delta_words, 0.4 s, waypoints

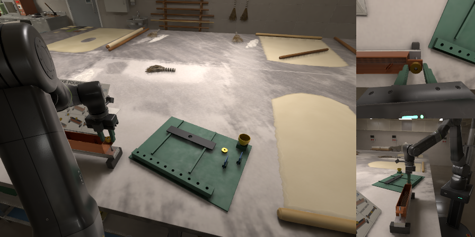R -302 529 548, 0 100 0, 99 0 -11, 36. Base. Camera 677, 0 61 79, 100 0 0

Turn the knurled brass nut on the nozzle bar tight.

R right 0 ccw 2 close 36 B500500500
